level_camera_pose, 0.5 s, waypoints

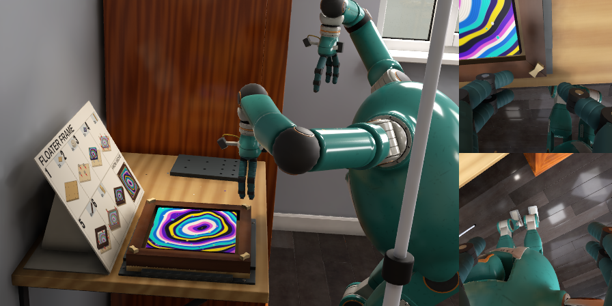R 316 453 1791, 0 100 0, 49 0 87, 113, tips 0 -65 145, 12 64 147, -12 65 146. L 82 631 1376, 2 100 -5, 18 5 98, 48, tips 0 33 146, 12 -32 147, -12 -32 146. Base. Camera 736, 2 36 93, 100 -5 0
R579613698500600500549500587113t500500500i500500500m500500500 L520658594502600495518505598048t500500500i500500500m500500500 B500500500

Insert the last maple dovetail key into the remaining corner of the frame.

R579613698500600500549500587112i500499500 L521634591500600499519501598049t500501500i500499500m500499500
